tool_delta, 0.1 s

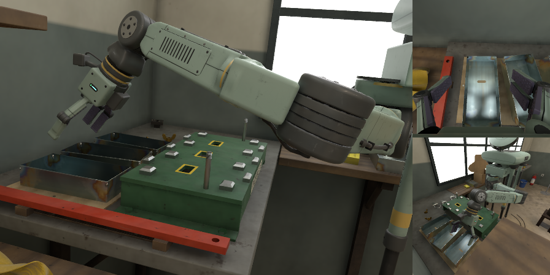R -261 162 659, -57 81 14, 24 0 97, 113. Base. Camera 289, 2 23 97, 100 -9 0

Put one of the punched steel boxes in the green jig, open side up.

R487500520 B500500500
